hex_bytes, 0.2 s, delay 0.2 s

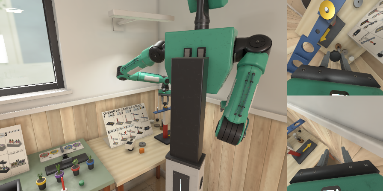R 564 433 1137, 12 64 76, 99 0 -15, 43. L 179 475 1459, 0 100 2, -92 -1 40, 34. Base. Camera 766, -1 26 96, 100 3 0

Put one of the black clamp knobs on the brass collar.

8008008008008008009CC9F17796FF81181575BC75800800800
